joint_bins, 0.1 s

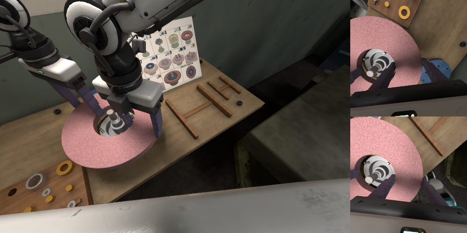R joints 133 -5 -117 98 -45 62 106, 344 69 160, -1 0 -100, -44 -90 0, 87. L joints 127 50 -124 107 -69 80 21, 439 259 160, 0 0 -100, 46 89 0, 87. Torso joints 380. Base. Head -5 54. Camera 145 -6 479, 58 -6 -81, -9 -100 0

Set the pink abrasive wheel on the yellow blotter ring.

128 127 128 128 128 127 128 154 127 128 128 128 127 128 128 154 129 128 128 128 128 128
